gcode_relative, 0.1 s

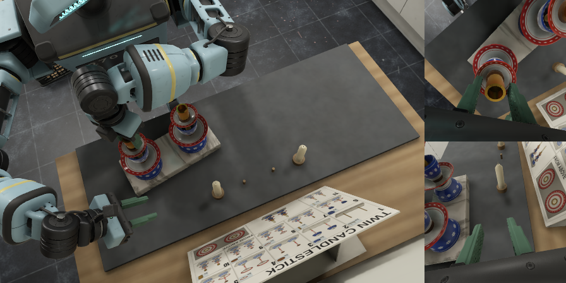R 613 -61 130, -13 75 -65, 98 17 0, 39. L 460 -39 212, 0 0 -100, 75 66 0, 41. Base. Camera 886 70 916, -43 9 -90, 37 92 -8

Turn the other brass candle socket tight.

T2 G91 G1 X-0.2 Y-0.4 Z0.0 A0.0 B0.0 C12.8 S41.3
